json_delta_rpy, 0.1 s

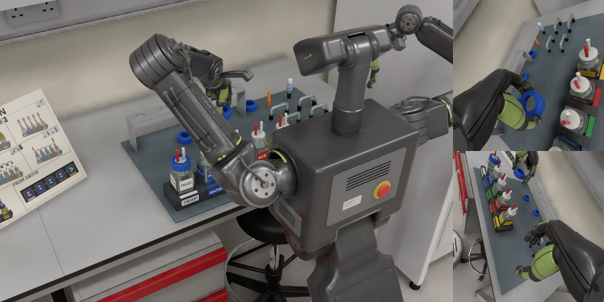R 309 -299 284, 1 0 -100, 69 72 0, 52, tips 15 13 125, 24 80 125, 6 80 126, -10 40 65, -21 39 59. L 463 62 220, -1 1 -100, -76 65 1, 47, tips 15 -12 125, 24 -74 126, 6 -75 125, -10 -40 58, -21 -40 53. Base. Camera -669 663 1038, 70 -38 -60, -48 -87 -2

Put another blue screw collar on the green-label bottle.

{"right": {"position": {"x": -0.3, "y": -0.6, "z": -0.1}}, "left": {"position": {"x": -6.4, "y": -0.2, "z": -0.4}, "rotation": {"roll": 0.1, "pitch": 0.0, "yaw": 5.5}, "grip": 0.34}}
